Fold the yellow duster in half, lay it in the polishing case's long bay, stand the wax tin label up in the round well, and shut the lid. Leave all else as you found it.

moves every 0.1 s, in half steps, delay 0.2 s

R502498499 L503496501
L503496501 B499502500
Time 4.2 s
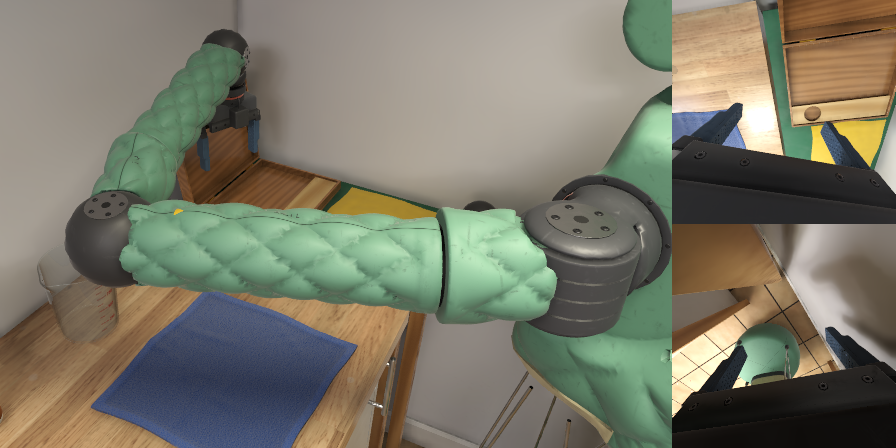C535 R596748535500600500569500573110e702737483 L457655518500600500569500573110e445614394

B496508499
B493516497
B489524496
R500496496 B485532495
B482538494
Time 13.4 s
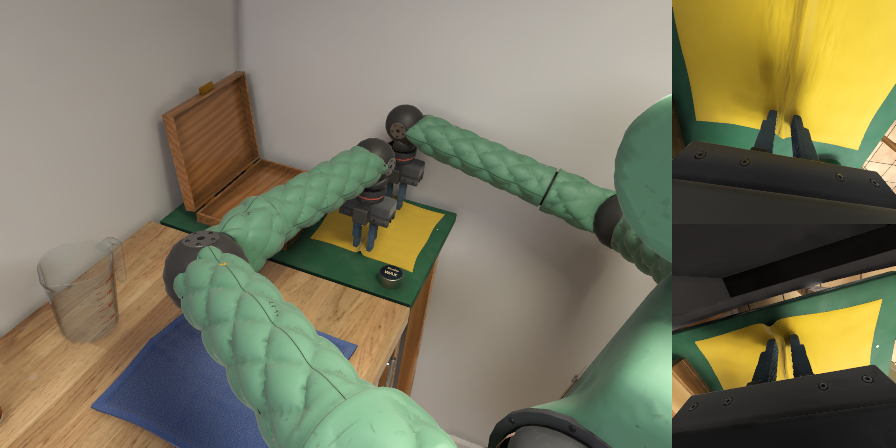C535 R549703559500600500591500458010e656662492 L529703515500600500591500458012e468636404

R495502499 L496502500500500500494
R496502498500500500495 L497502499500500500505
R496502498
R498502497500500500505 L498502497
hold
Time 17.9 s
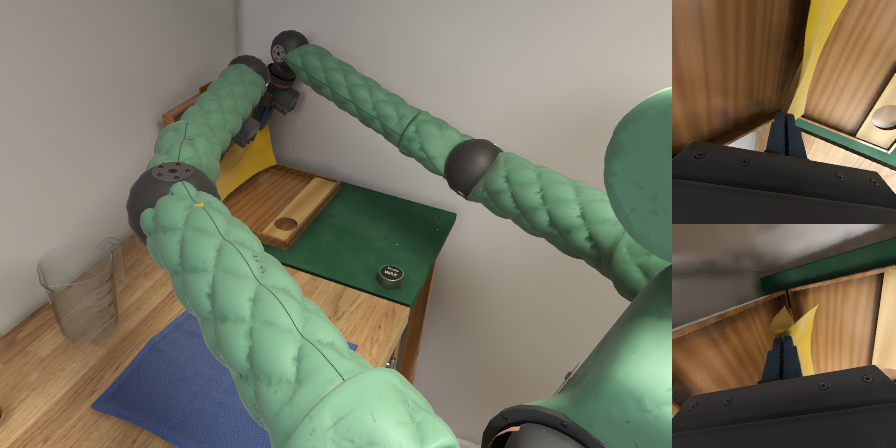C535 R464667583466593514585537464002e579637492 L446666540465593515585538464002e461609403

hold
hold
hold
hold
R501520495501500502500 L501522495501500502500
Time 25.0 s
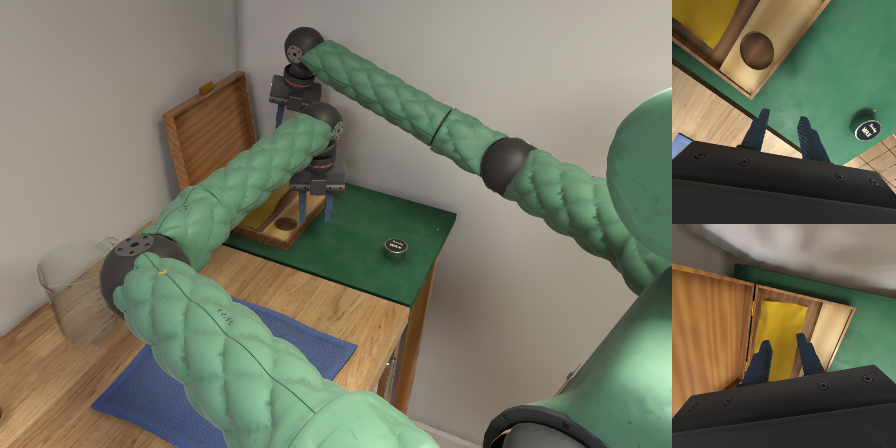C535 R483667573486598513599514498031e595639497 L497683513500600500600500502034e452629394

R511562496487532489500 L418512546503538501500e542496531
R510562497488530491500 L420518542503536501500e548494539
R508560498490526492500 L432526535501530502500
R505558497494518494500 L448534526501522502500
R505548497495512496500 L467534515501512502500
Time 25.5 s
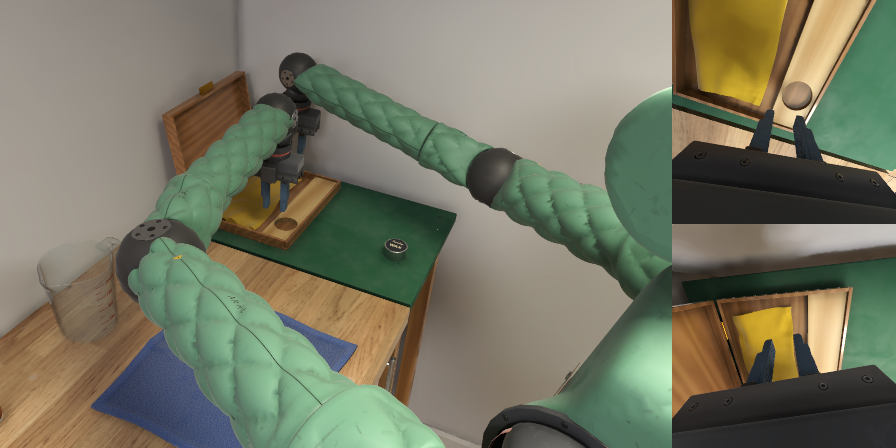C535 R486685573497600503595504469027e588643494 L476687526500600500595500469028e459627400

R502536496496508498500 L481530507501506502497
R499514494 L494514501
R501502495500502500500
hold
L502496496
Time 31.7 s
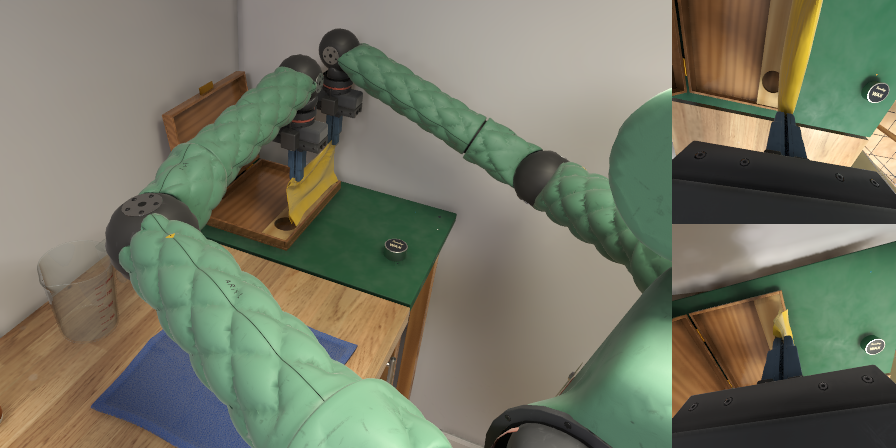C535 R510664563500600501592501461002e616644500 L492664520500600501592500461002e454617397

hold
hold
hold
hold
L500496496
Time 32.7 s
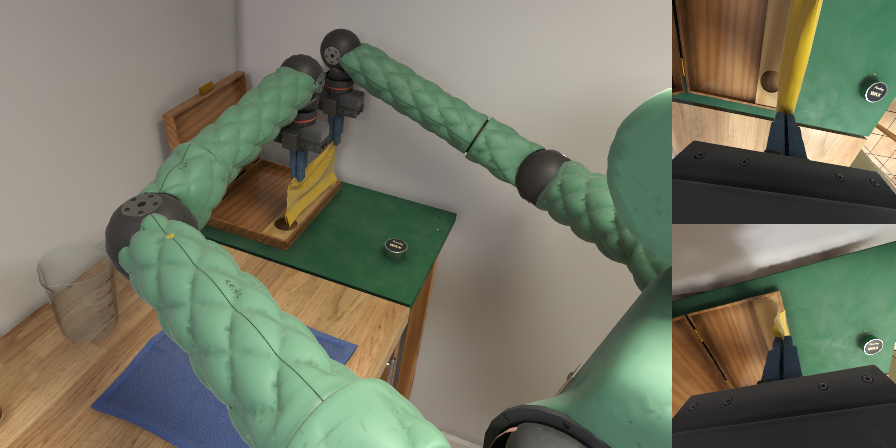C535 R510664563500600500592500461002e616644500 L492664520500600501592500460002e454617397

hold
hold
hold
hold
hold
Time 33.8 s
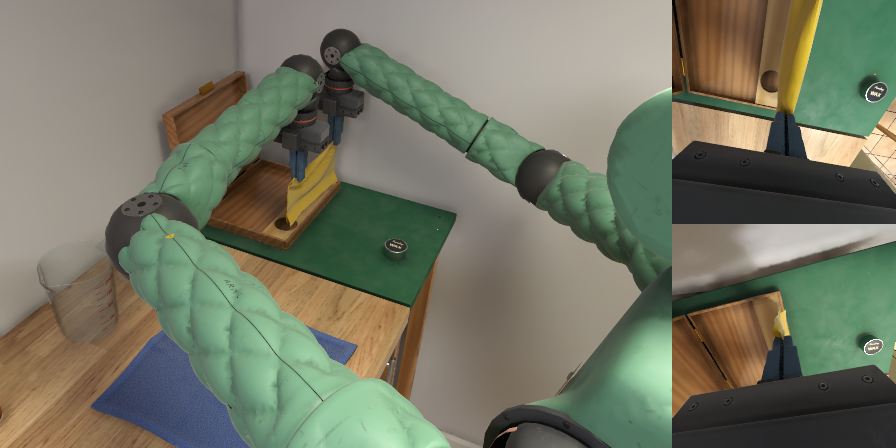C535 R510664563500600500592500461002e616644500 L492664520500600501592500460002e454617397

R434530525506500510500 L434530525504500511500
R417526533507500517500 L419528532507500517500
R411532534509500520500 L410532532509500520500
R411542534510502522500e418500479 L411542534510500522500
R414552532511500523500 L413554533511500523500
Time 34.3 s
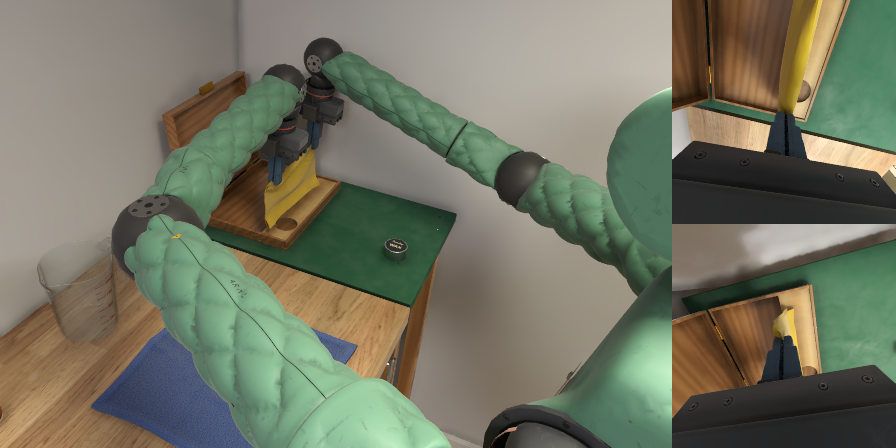C535 R493673571489599504591512461002e602645497 L475673528489599505591512461002e456619399

R419560532511500523500 L417562533510500524500
R424568529511500523500 L424568529509500523500
R434566525510500522500 L435566524509500520500e551532528
R448556519507500517500 L447556517510500517500
R460542512507500512500 L461540513507500512500
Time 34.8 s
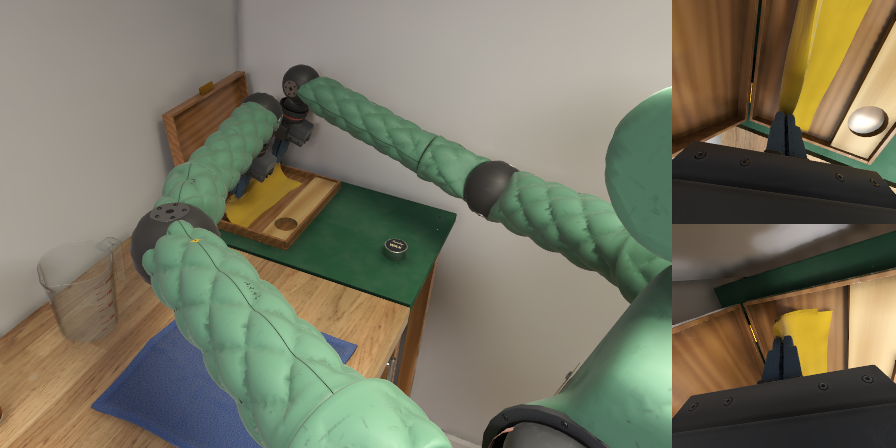C535 R472690580470595513587533463002e588649492 L454690537471595513587532463002e461624402

R475526505 L474528506504500507500
R485516502503500505500 L483518503
R494504501 L492506498
L500500496501500502500
hold
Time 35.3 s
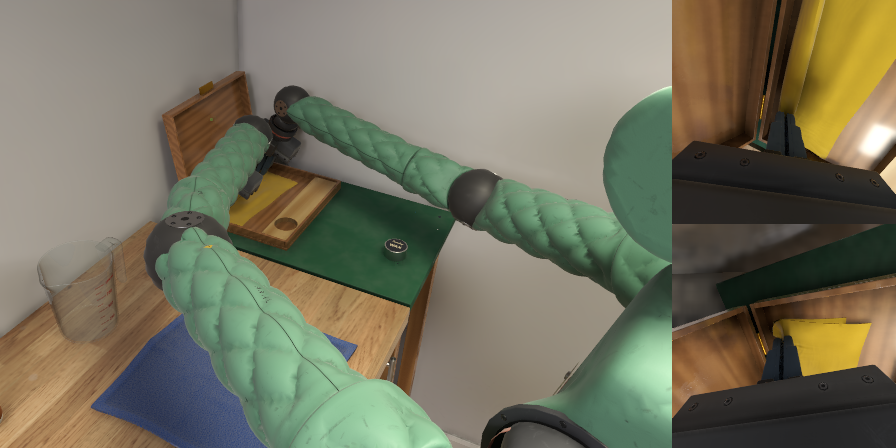C535 R466698582464592515585539464002e582651489 L447698539465592516585538464002e464627403

L501498497
hold
hold
hold
R506492494499502498500 L508496493499500498500
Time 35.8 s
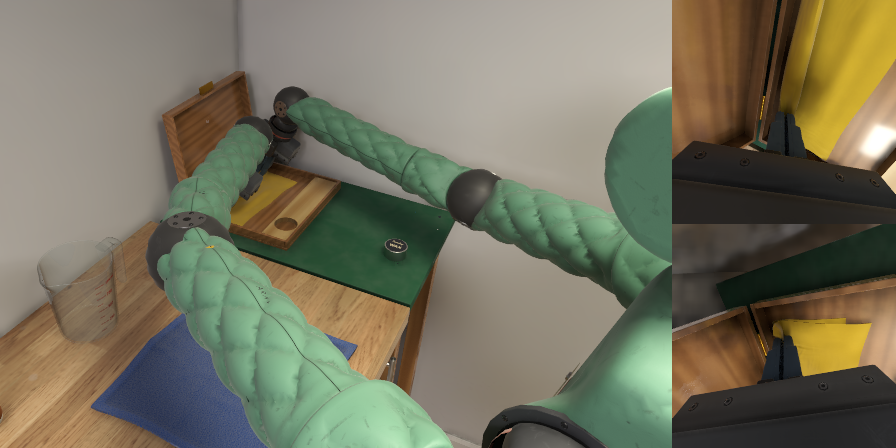C535 R465698582464592515585539464002e581651489 L447698539464592516585539464002e464628403

R511492491498502497500 L514494489498500497500
R516492491499500494500 L522494487499500494500
R517492490498500492500 L526494485498500492500
R519492489498500492500 L528494484497500490500
R521494488496500493500 L528494484497500490500
R519496489496500493500 L524496486496500493500
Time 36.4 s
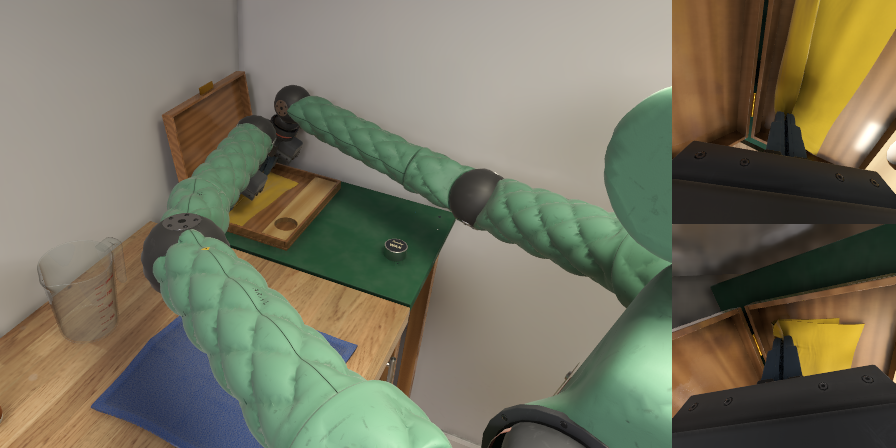C535 R468697581469594514586534463002e583651490 L452698537469594514586534463002e462628402

R514496492497500495500 L519498489497500495500
L512496493
L503496494
hold
R500494496
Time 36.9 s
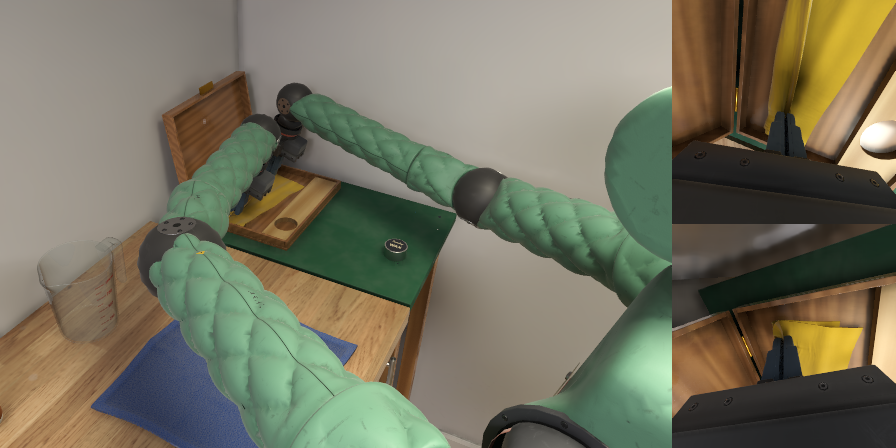C535 R472698580473596511588529462002e584651490 L456697536473596512588529462002e462629402

R501488495 L500490496
R504462495 L502464496
R508432493e477464504 L506432494e517472518
R521410488500500496500e490456511 L520410486498500497500e511462514
R539406479498500492500e505462513 L536404479498500492500e509466511
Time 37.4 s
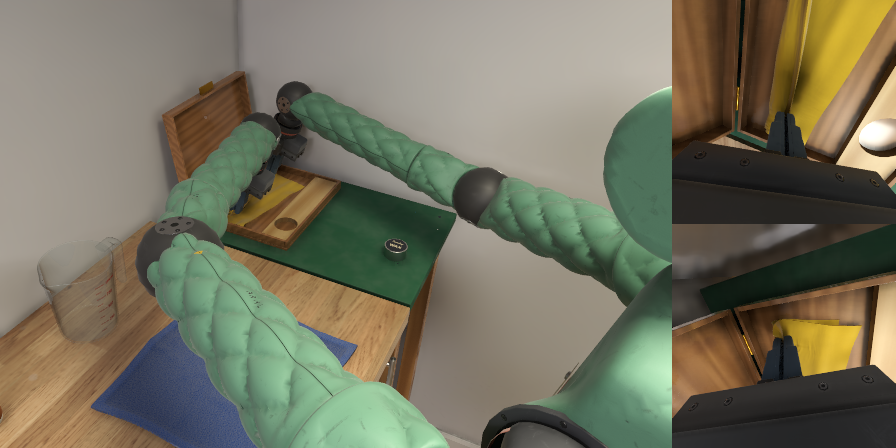C535 R472693580473596512588530462002e586649491 L457693535473596512588529462002e460625401

R562408471495500491500 L554410473497500490500e508472509
R577418466495500491500 L570420468497500490500
R587438463495500491500 L580440462495500491500
R594450459495500491500 L585450459495500491500
R596466455495500491500 L587466458495500491500
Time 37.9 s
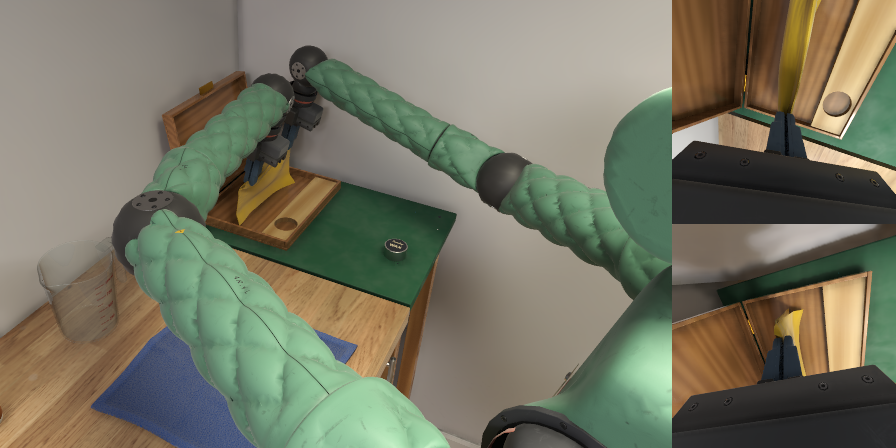C535 R486672573479597510589523462002e603645497 L470672530479597510590523462002e455616398

R593478457e571512507 L586478461496500493500e512506509
R580492462498500497500 L575492465e515508510
R560506472 L555506472
R521524488 L518524487
R482532506 L481532504
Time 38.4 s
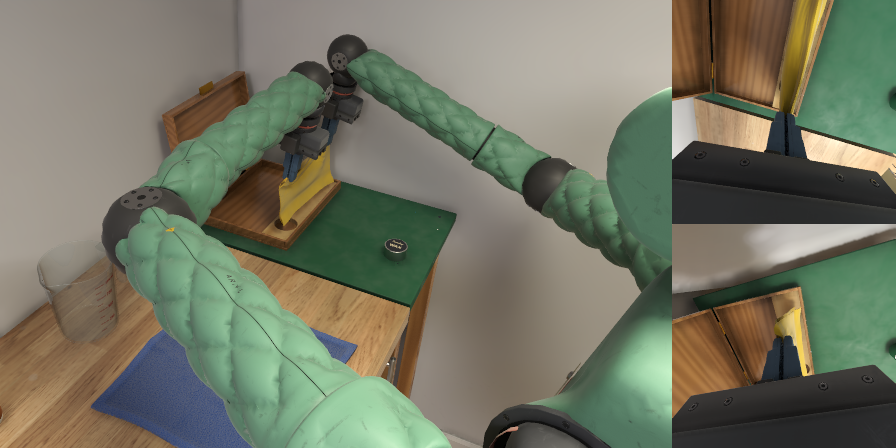C535 R509666564484598508590518461002e624650499 L490666520484598508590518461002e453616397

R448534519500500500500 L448532519500500500500
R427530527502500503500 L432530526502500503500
R418530530504500507500 L424532529504500507500
R414536532505500509500 L424536529505500509500e529514522
R417546533505500509500 L426546528506500510500
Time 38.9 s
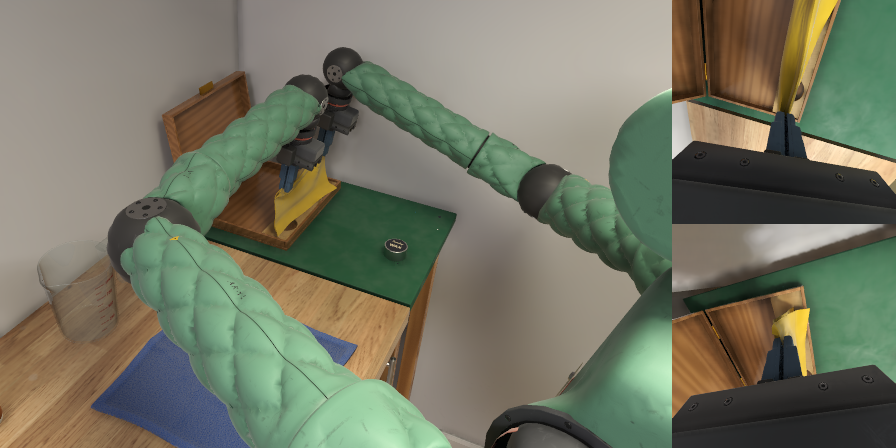C535 R499675568482598507590519461002e611651497 L481675525483598507590519461002e455620398

R422554532506500510500e396492478 L428554528506500510500
R428560528506500510500e398490477 L434560525505500509500
R437558523 L439558522504500507500
R452548517505500504500 L454548516503502505500
R462536511505500504500 L464538510
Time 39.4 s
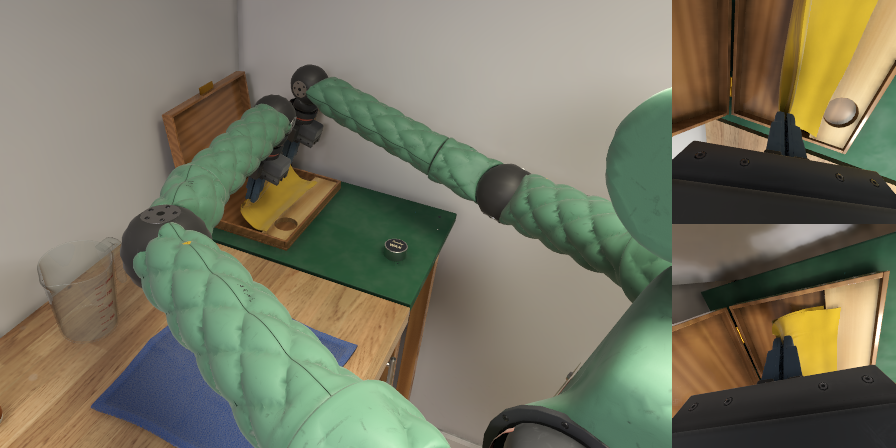C535 R479689577475596510589527462002e591650492 L463689533476596511589527462002e459625400

R478524506 L475522505502500503500
R486512504 L485514502
R493504500 L493506500
L499500498
hold
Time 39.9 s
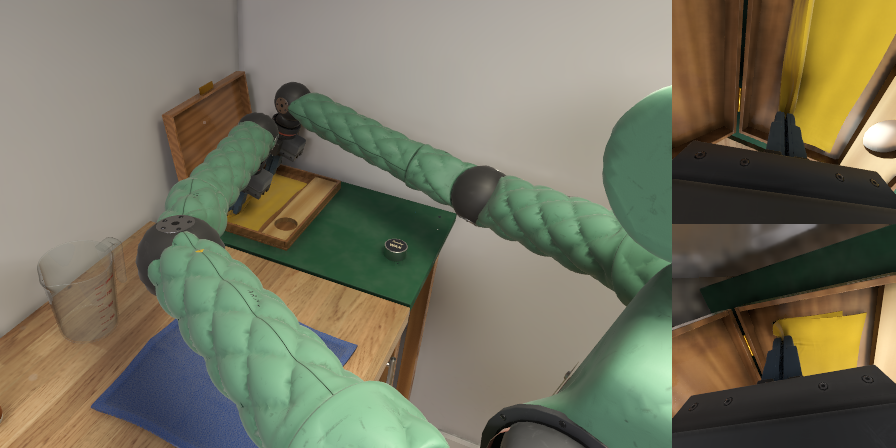C535 R471698580473596512588529463002e582649490 L455698536474596512588529462002e462628402

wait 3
R501494497 L500496496
hold
hold
R501496497
hold
hold
R502496496500500500512 L500496496500500500512
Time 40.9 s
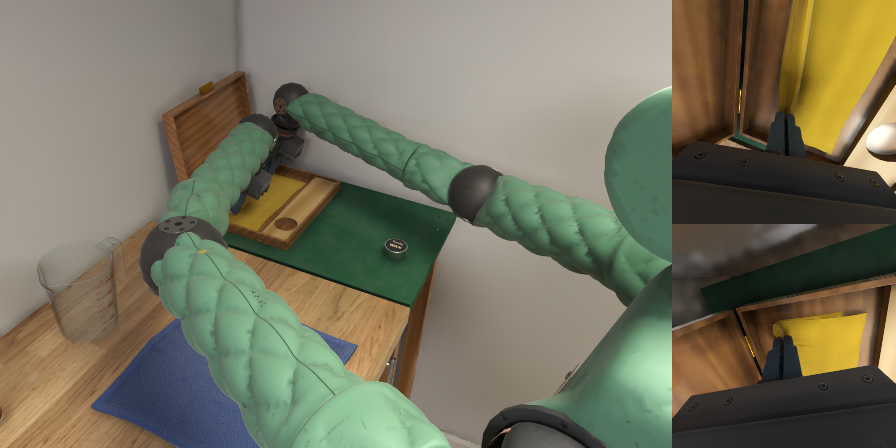C535 R470698580473596512588529463002e582649490 L455698536474596512588529462002e462628402

hold
hold
R500494496
R496494498501500502507 L496496498501500502514
R488492500501500506500 L488494503503500505500
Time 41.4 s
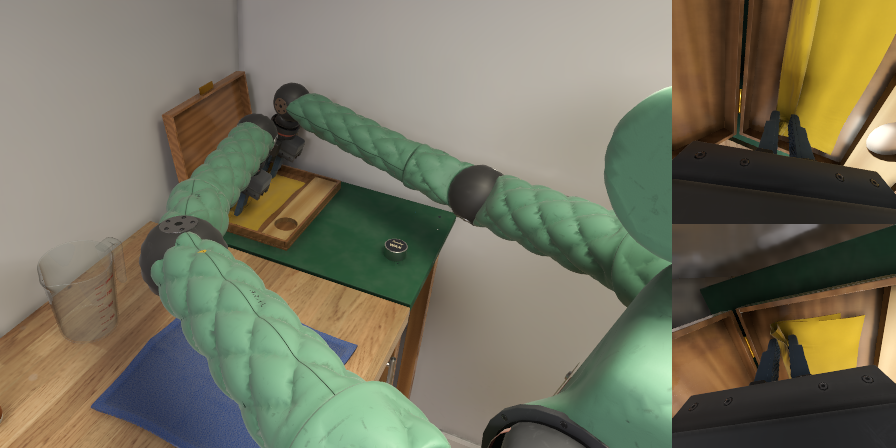C535 R470698580473596512588529463014e582649490 L455698536474596512588529462014e462628402

R483492503503500510500 L478492506505500509500
R478492506503500510500 L474490506503500510500
R477490504504500507500 L472488507502500508500
R478486502504500507500 L474484506503500505500
R487480501503502505503 L480476502502500503500
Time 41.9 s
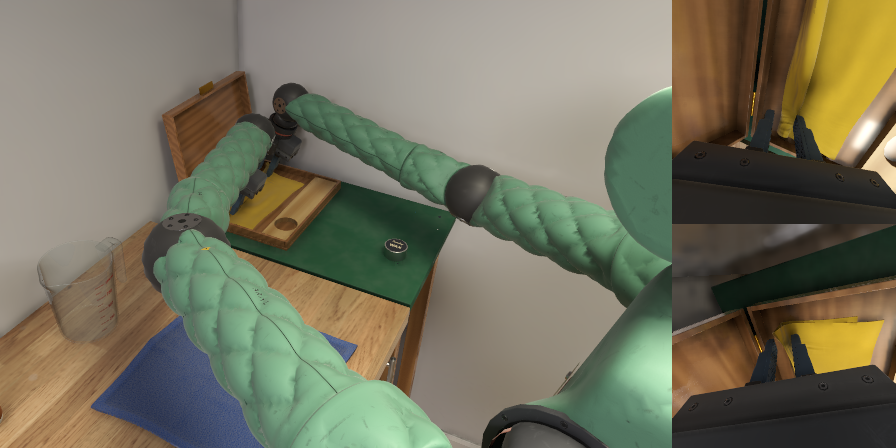C535 R466697582467594514586535463021e579648489 L449697539468594514586535463028e464627403

R495468499 L493466500
R506456494500500500507 L504458495
R517452493 L511456491e524486516
R516462491 L513466490
R508478493 L508480493
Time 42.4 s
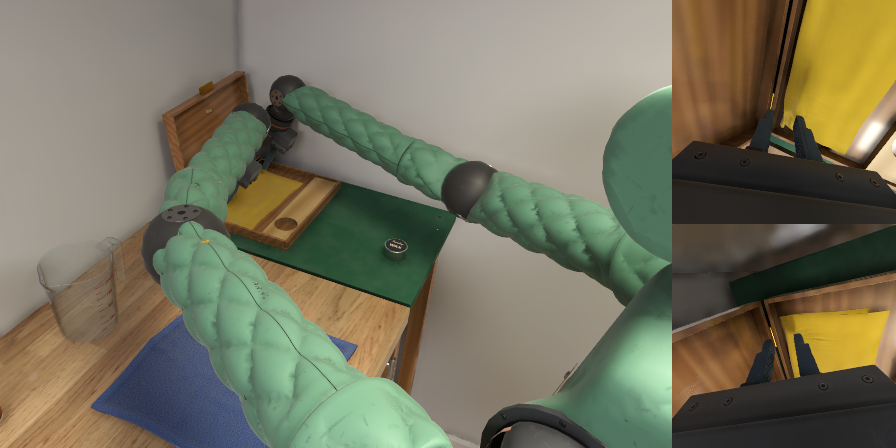C535 R465690583466593515585537463028e580647490 L448689539466593515585537463028e462623403

hold
hold
R500496496
R505486492503496501503 L517494490502494499504
R512470488506490499500 L545490483502486496500
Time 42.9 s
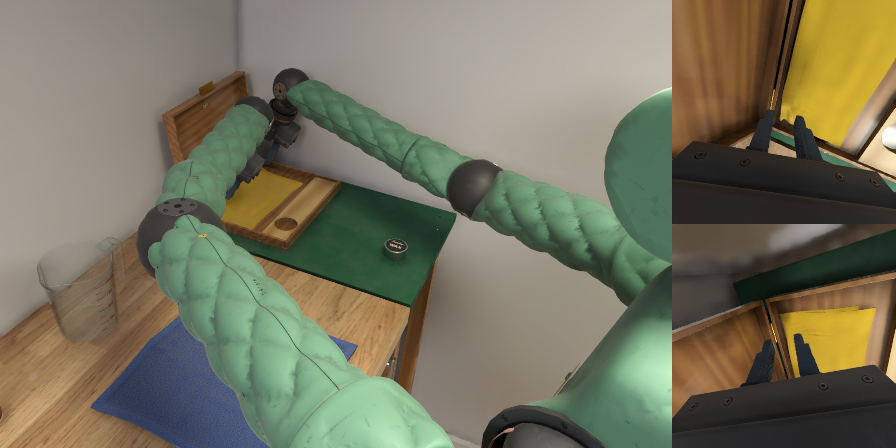C535 R466688582466593515585537463028e581647490 L448687539466593515585537463028e462622403

R520454483509482499506e504486507 L575488474502476492508
R523442480511476498500e513480511 L597486468502468487500
R527438479512472497504e515484510 L608486467501464486506
R525436479514472496500e510486508 L610488466501464486500
R521436481514472496504e509484507 L611490465502464487506
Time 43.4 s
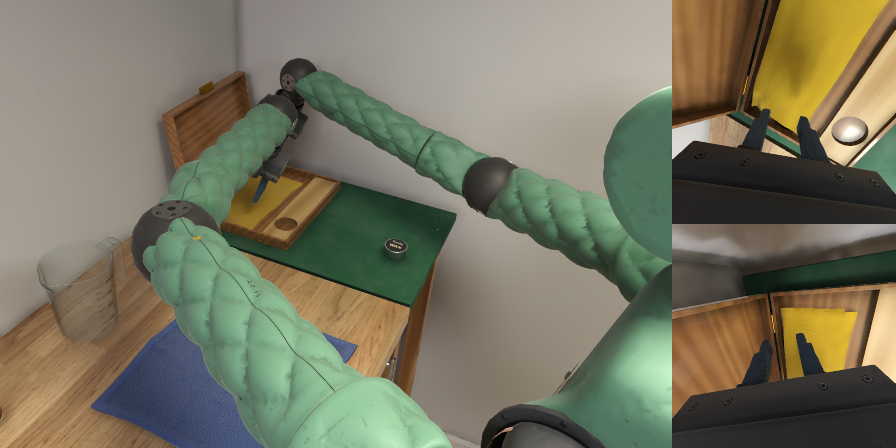C535 R471677579465592517591538482038e592646494 L468685533471595510594531484045e461623402

R517438481512472497500e505478509 L609494464502464487500
R514438480512472497504e500480507 L609496464501464486506
R513436483513472495500e496476505 L611496465503462485500
R510438485513472495503 L611498465503462485505
R505438488512474497500 L607502465501464486500e535532516
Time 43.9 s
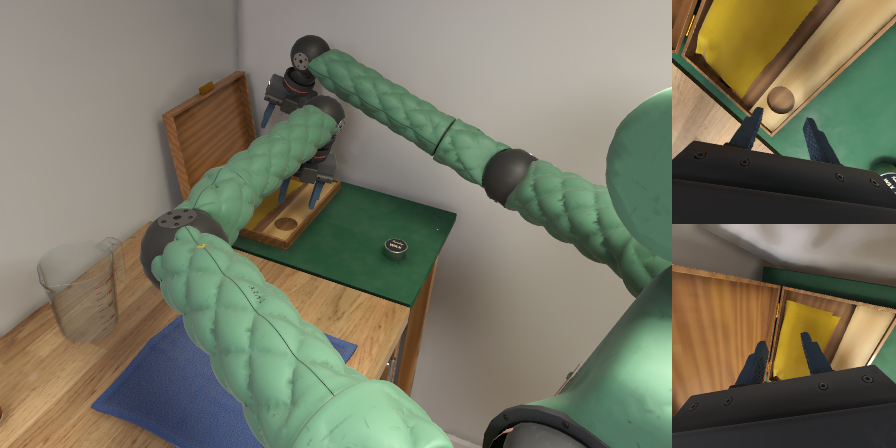C535 R475662575463591519593535510046e600642497 L497684524480598503597519517057e463627403

R502438487512472497503 L610506466501464486504e538534517
R500438488512472497500 L606506468502464487500e539540514
R501440490514472496503 L607510465501464486505e540548513
R501438490514472496500 L607510465501464486500e539546512
R502440487512474497503 L597516471502468487500e538542510
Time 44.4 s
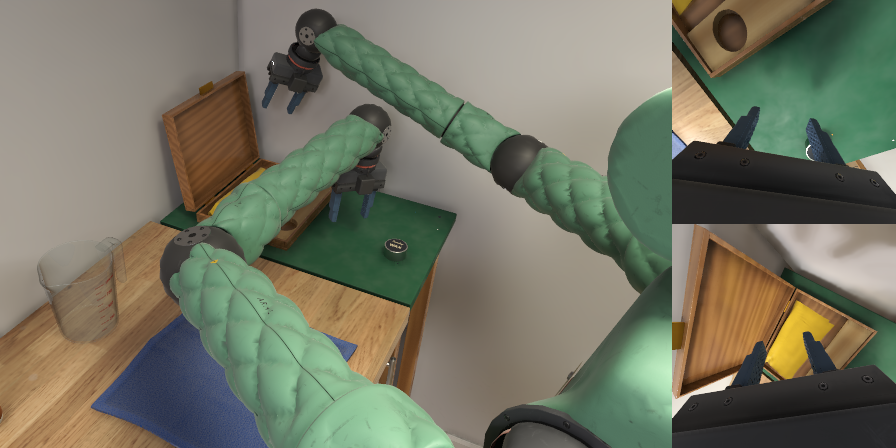C535 R476646573461590520588530537055e602635500 L526686516492600500587507548071e469636405

R500440488512474497500 L581526476503474489500
R501446490512478497500 L560530479500482493500
R499460491508482498500 L539528484500488496500
R500474493503488498500 L521520492501494497500
L509508495
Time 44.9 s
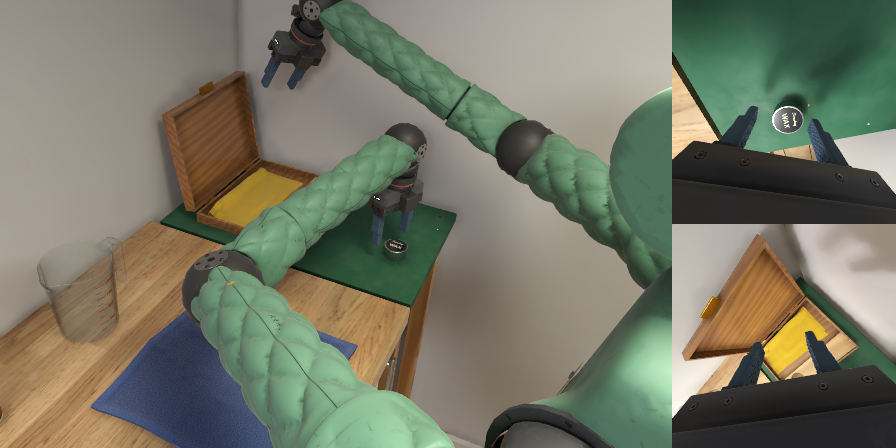C535 R477633571459589521578523558058e603629501 L545693511500600500575500566071e474646405

R500494496
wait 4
R500496496
hold
hold
L501500497
L503504498
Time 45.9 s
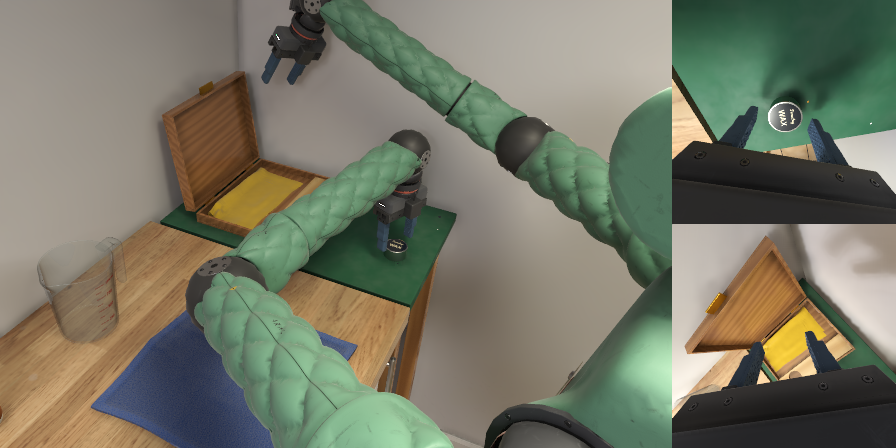C535 R477632571459589520577522560058e602628501 L546694510501600500575499566071e475647405

L505506497
L505506497499498503491
L502508496
L501508497500500500500
L498508497
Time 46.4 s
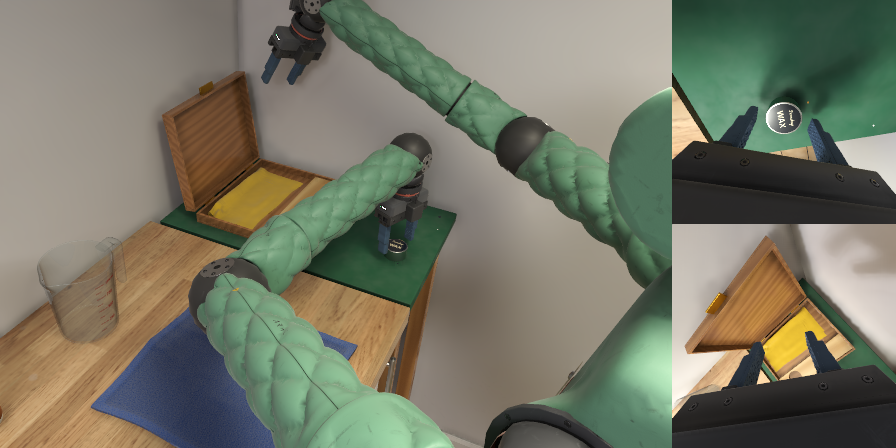C535 R477632571459589520577522560058e602628501 L547697510499600500574501567062e476648405

L500504496
hold
hold
R501496495 L501496497500500500460
L501496497500500500460
L501496497500500500460
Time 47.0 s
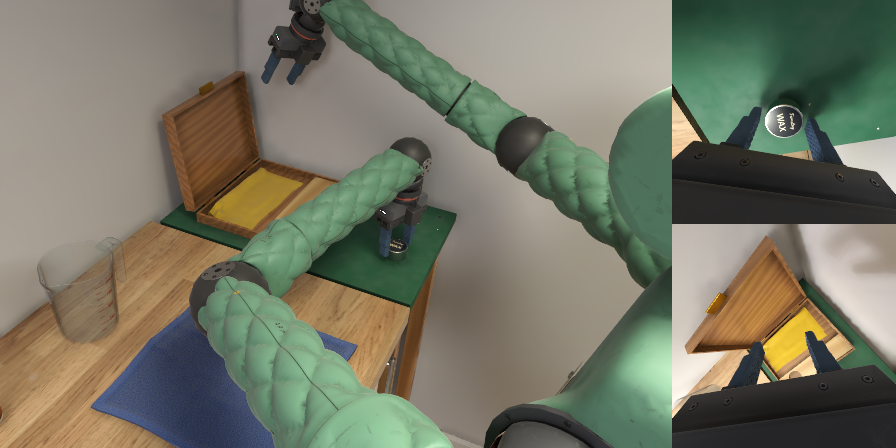C535 R476632571459589520577522560058e602628501 L547699510500600500574500567062e476649405

L499496498500500500490
L499496498500500500490
L500496496500500500490
hold
hold
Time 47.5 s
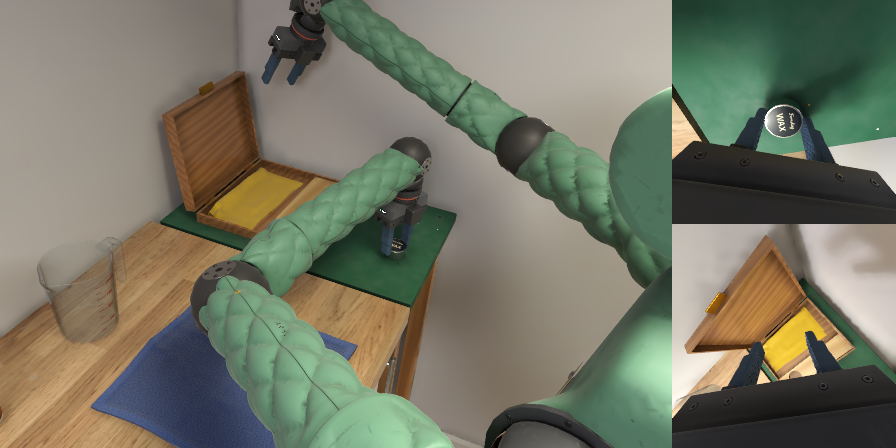C535 R477632570459589520577522560058e602628501 L547699511500600500574500567049e476649405

hold
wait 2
R485494495504494500503 L489478502
R471492494506488499505 L474460506
R455490491510482497500 L444456512e488472503
R448490491511480498506 L420468517e479472496
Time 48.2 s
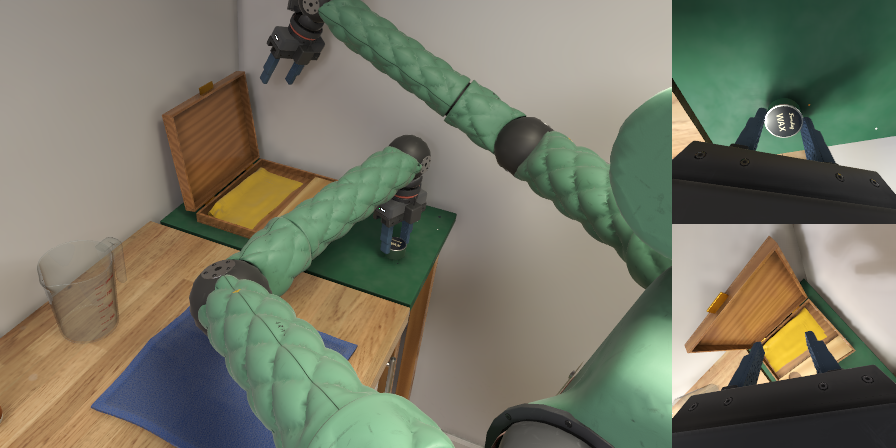C535 R474632570458589520575521563060e600628500 L544695511500600500574500567049e475647405

R446490490511478498500 L402476523
R446488490512478497500 L397482526
R447488492512478497500 L397484526
R448490491512478497504 L397484526
R448488491511478498500 L397484526
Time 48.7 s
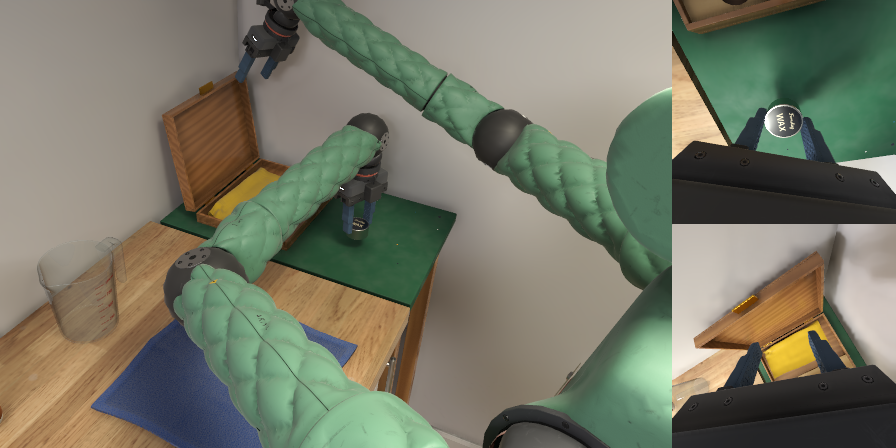C535 R459630569457588521561512578066e588623498 L519690518500600499574500567049e467641402

R446488490511478498500 L395484527e501476506
R446490490511478498500 L398484523e504472511
R453490491511480498500 L407486520
R463488492508484498500 L427488518
R473490493506488499503 L449490512
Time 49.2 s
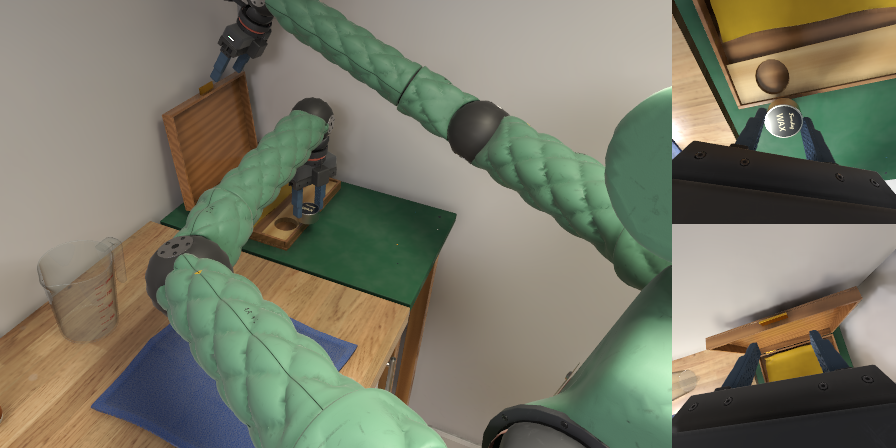C535 R446629568454587520544503590070e575618493 L493687525500600499574500567049e463635401

R488494495 L477492504
hold
R501494495
hold
hold
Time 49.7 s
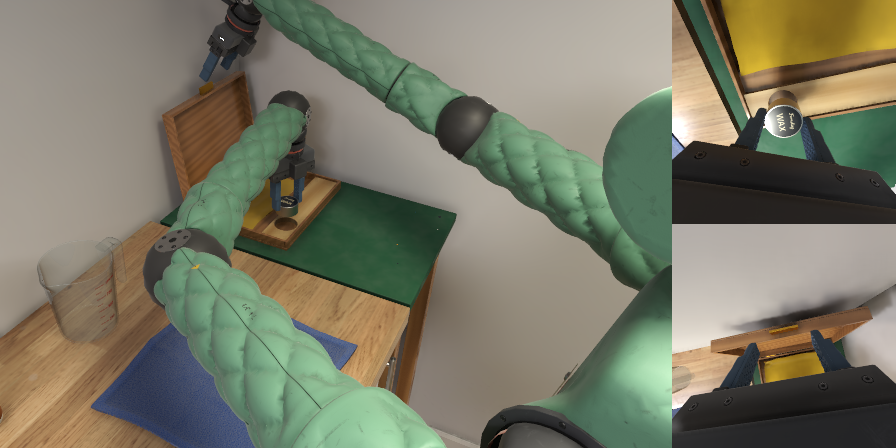C535 R442628568454587520539500592073e572616492 L486686527500600500574500567049e463633402

hold
hold
hold
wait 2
R489516502 L500520496
R479536508502500499497 L497540495
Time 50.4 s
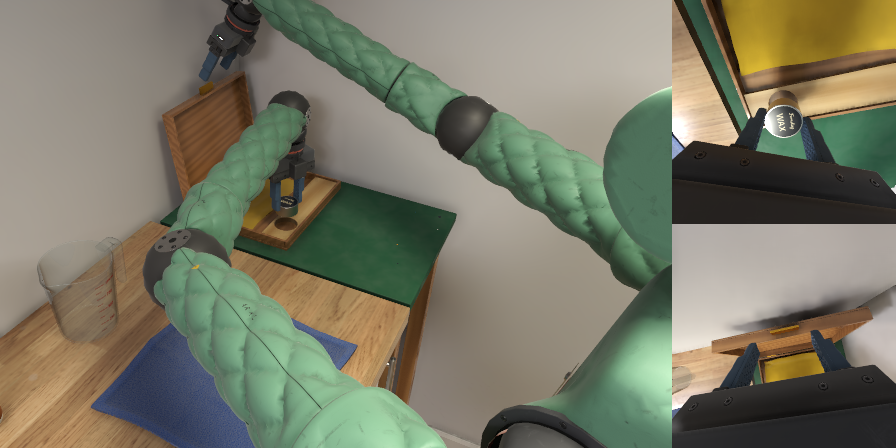C535 R442628568454587520539500592073e572616492 L486686527500600500574500567049e463633402

R475542505 L497544495502500499500
R481532504 L498530497
R488520500500500500496 L501518497
R496510500500500500494 L502512496
R499502498 L502508496
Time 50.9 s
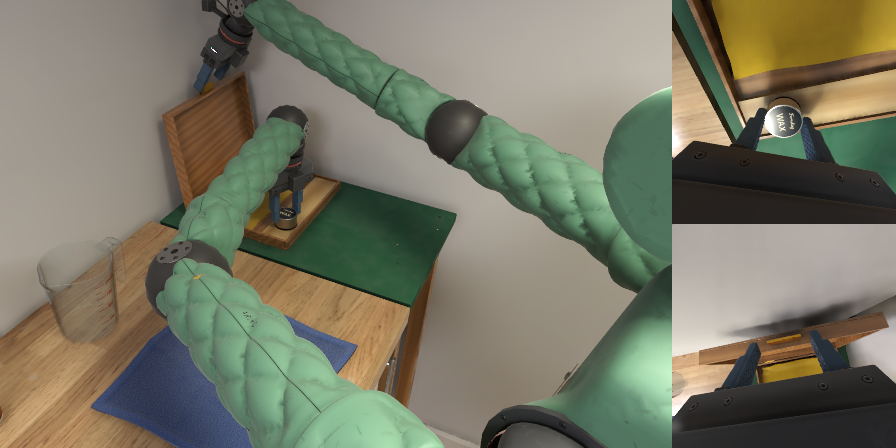C535 R437637570454587520539500592066e565618488 L486695527500600500574500567049e464638401

R500500496 L502504496
hold
L500498496
hold
hold
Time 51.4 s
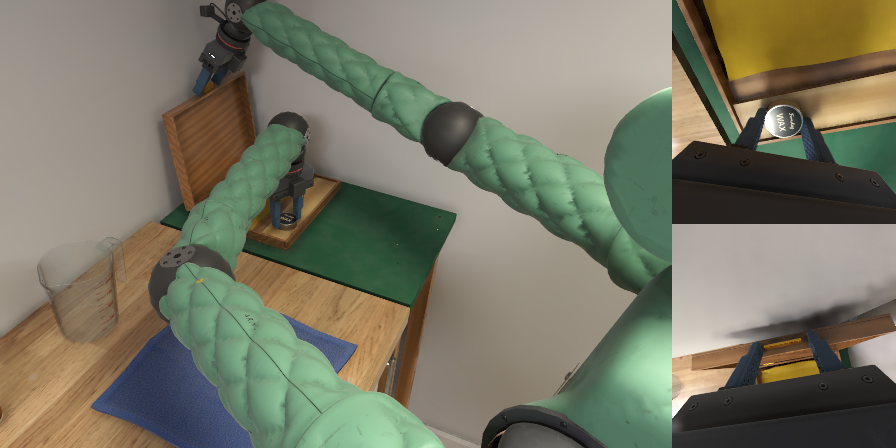C535 R436638570454587520539500592064e564618488 L486697527500600500574500567049e464639401

R501496495500500500481 L501496497500500500517
hold
hold
L500496496
R505494492 L500492496
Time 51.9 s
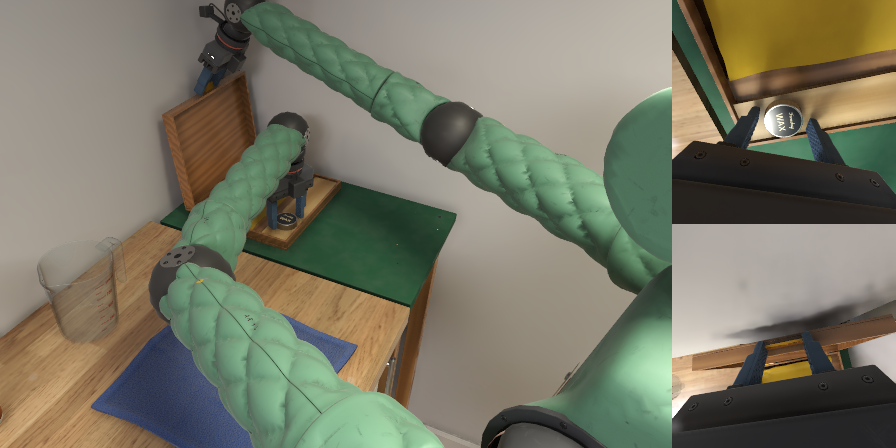C535 R436639570454587520539500592050e564618488 L486697527500600500574500567066e465639401

R526490485502500503493e513506506 L500470496e516482516
R552488474503500505504 L500446493
R581488468502500508500 L501434474
R595494460502500508500 L498436450
R602504456504500507500 L493448425
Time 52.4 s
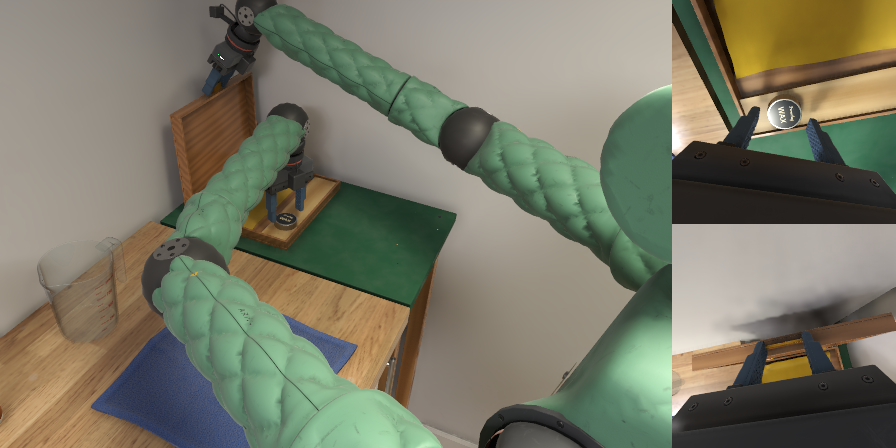C535 R445637566451584521539500592050e580625495 L486689525500600500574500567066e461635400

R600514453504500507500 L490462408500500500503
R596524455504500507500e610556514 L491472401e441510444
R596534458505500509500e611552507 L491472401e443508443
R592544460505500509500 L492470400e448508443
R591554461505500509500 L491472398
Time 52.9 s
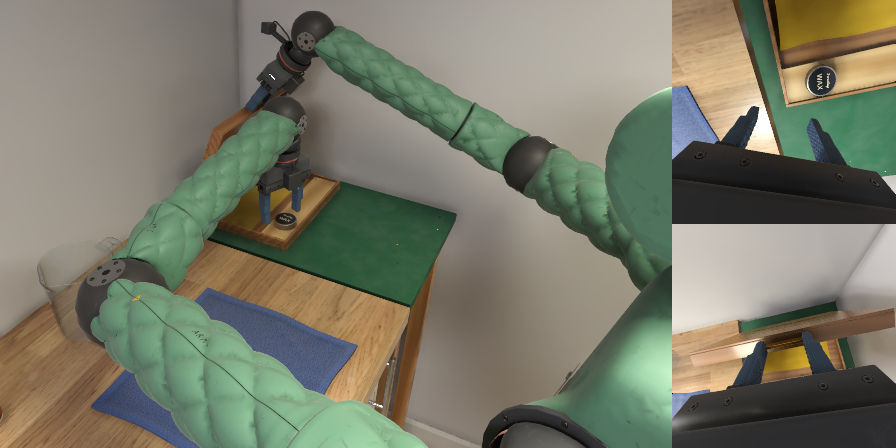C535 R471642555444579524540500592050e615640501 L484679504499600501575500567069e442636383

R585566464504500507500 L492472403
R576572467504500507500 L492476412
R569580471505500509500 L495480429
R562586475503500510500 L496486449
R554596477505500509500 L499492470
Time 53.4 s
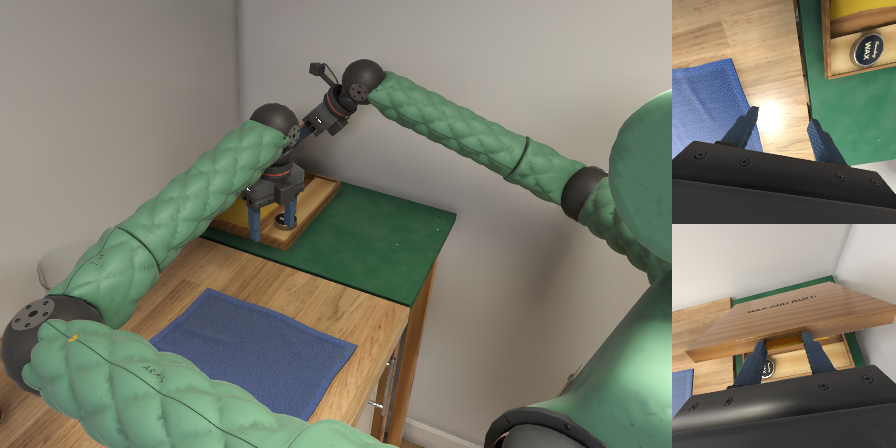C535 R492659546438573527540500592050e643653497 L482673481499600501574500567069e429637367

R546598480505500509500e560544472 L499496487
R533594485505500509500e543538475
R526590489504500507500
R516568491503500505500
R509550492502500503500 L498498497
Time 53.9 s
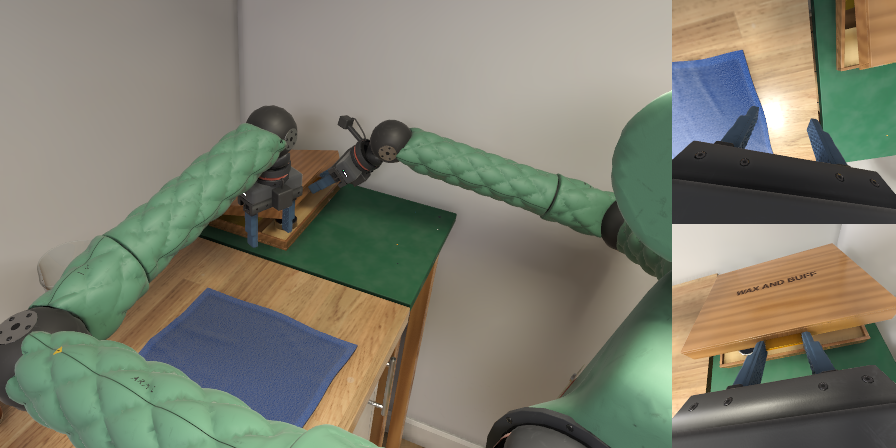C535 R503684542432567529539500592050e661663490 L482672477500600500574500567069e428638364

R506530494502500503500
R502516496
R502508496
R502504496
R502502496
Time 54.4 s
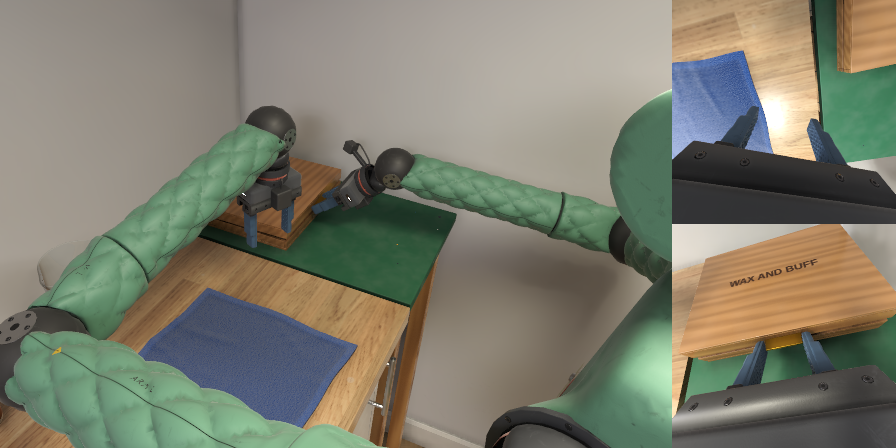C535 R504693541430564530539500592050e664667487 L481672477500600500574500567069e428638364

R502502496500500500500
hold
hold
hold
R501496497500500500514
hold
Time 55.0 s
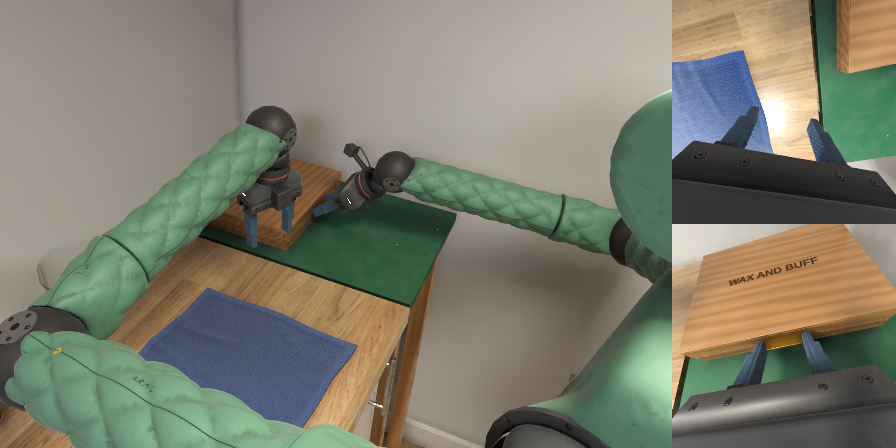C535 R504695541429564530539500592050e664668487 L481672477500600500574500567069e428638364

hold
hold
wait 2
R511482491
R532456483
R550436478
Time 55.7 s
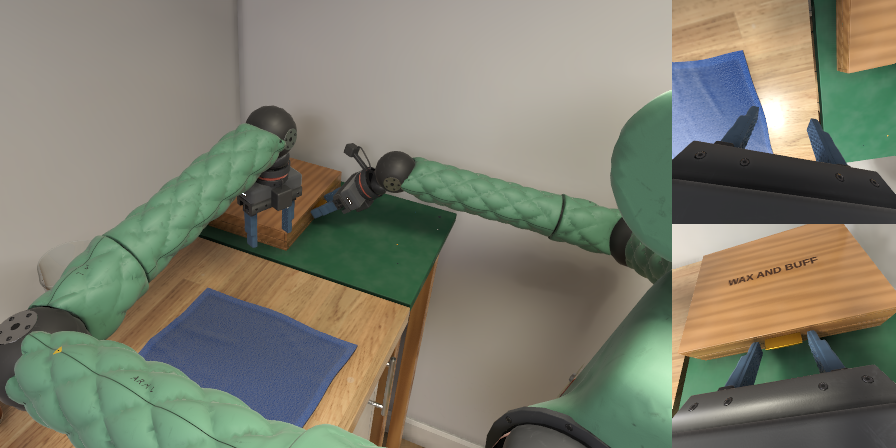C535 R505694541429564530539500592064e665667487 L482672477500600500574500567069e428638364

R555430472
R548440474
R535454481
R522472490
R508488493
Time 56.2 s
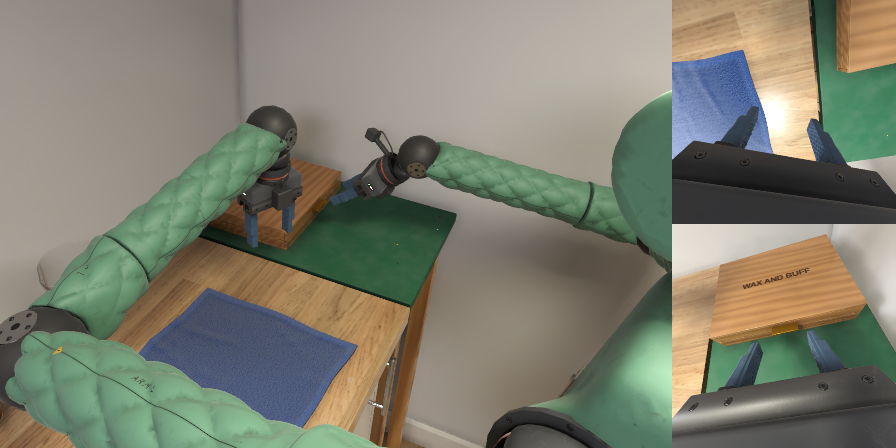C535 R517680536429564530539500592064e677659486 L482672477500600500574500567069e428638364

R501496497
hold
hold
hold
hold
